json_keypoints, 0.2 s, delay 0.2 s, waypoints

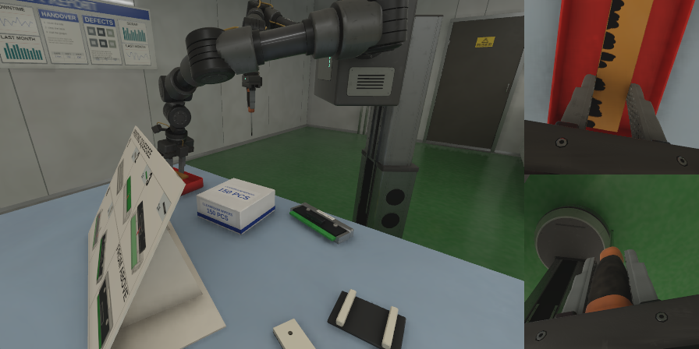R 385 -236 255, 0 0 -100, 34 -94 0, 29. L 634 56 62, 17 -14 -97, -61 -79 0, 35. Base. Camera 315 923 392, 2 -93 -36, -100 -2 0
{"right": {"points": [385.0, -236.0, 375.3, 377.1, -213.1, 255.3, 393.8, -259.1, 255.4]}, "left": {"points": [612.7, 72.6, 179.4, 616.7, 34.3, 62.4, 650.4, 77.7, 62.3]}, "base": [0.0, 0.0, 0.000]}

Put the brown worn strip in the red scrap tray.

{"right": {"points": [384.9, -235.4, 376.2, 381.1, -225.5, 256.2, 388.1, -244.6, 256.1]}, "left": {"points": [616.7, 68.2, 138.0, 624.5, 33.7, 21.1, 652.0, 69.8, 21.1]}, "base": [-0.2, 0.0, -0.001]}
